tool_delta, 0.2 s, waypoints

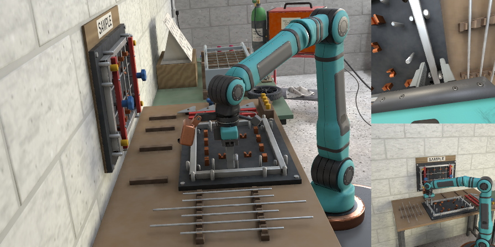R 87 594 1264, 0 100 0, -2 0 -100, 34. Camera 663, -3 34 94, 100 8 0

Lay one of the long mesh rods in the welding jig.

R494557487500500500500
